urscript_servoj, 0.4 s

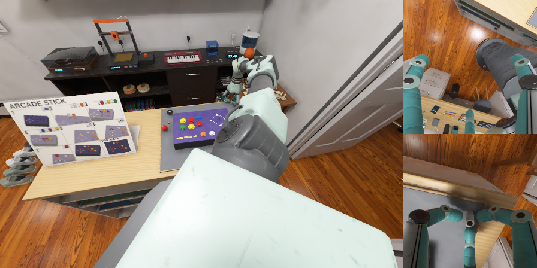R joints 36 86 -71 39 -85 78 -96, 213 -807 27, 0 0 -100, -94 -34 0, 26, tips 0 -21 133, 18 11 133, -18 10 133. L joints 133 40 -94 98 -106 139 -80, 402 206 472, 0 0 -100, 0 -100 0, 142, tips 0 82 147, 71 -41 147, -71 -41 147. Torso joints 396. Base. Head -62 52. Camera 59 -69 604, 28 -55 -79, -89 -46 0
servoj([0.6328, 1.5066, -1.2479, 0.6755, -1.4833, 1.3660, -1.6794]) # right
rq_move(208) # right
set_thumb([0.000, -0.021, 0.133]) # right
set_index([0.018, 0.011, 0.133]) # right
set_middle([-0.018, 0.010, 0.133]) # right
servoj([2.3269, 0.6957, -1.6393, 1.7033, -1.8478, 2.4223, -1.3986]) # left
rq_move(0) # left
set_thumb([0.000, 0.082, 0.147]) # left
set_index([0.071, -0.041, 0.147]) # left
set_middle([-0.071, -0.041, 0.147]) # left
set_torso([0.396])
set_base([0.000, 0.000, 0.0000])
set_head([-1.0893, 0.9045])

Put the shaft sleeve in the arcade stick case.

servoj([0.6327, 1.5057, -1.2478, 0.6749, -1.4834, 1.3651, -1.6789]) # right
rq_move(234) # right
set_thumb([0.000, -0.014, 0.133]) # right
set_index([0.012, 0.007, 0.133]) # right
set_middle([-0.011, 0.006, 0.133]) # right
set_base([0.000, 0.000, 0.0001])
set_head([-1.0869, 0.9037])
